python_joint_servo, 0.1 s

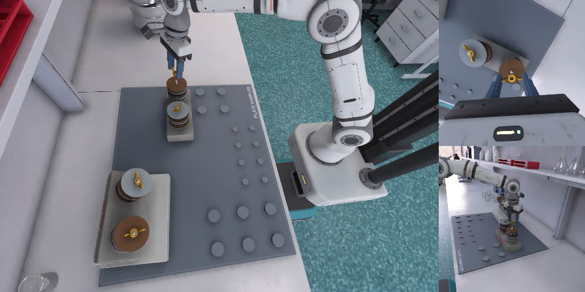R joints 26 35 71 7 70 -58, 648 -260 206, 12 6 -99, 50 -87 0, 43. Torso joints 472. Base. Camera 618 296 710, -15 -44 -89, -99 13 10
arm.servo_j([0.454, 0.602, 1.240, 0.117, 1.221, -1.011])
arm.gripper.move(0.043)
torso.move(0.472)
base.move(0.000, 0.000, 0.000)

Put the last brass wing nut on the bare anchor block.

arm.servo_j([0.454, 0.604, 1.246, 0.117, 1.212, -1.010])
arm.gripper.move(0.032)
